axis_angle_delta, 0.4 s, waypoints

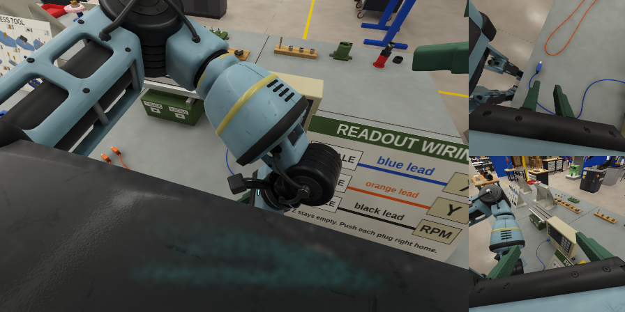R 351 -123 493, 52 74 -44, 85 -50 16, 110. L 237 59 146, -8 47 -88, 99 15 -1, 28. Base. Head 18 54. Camera 76 24 575, 57 18 -80, 30 -95 0

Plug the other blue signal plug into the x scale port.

right position: 0.2 -0.2 -0.1; rotation: -0.57 0.31 -0.76 0.3
left position: 0.2 -0.1 0.0; rotation: -0.10 0.14 -0.99 0.5
base: -3.1 2.8 0.0
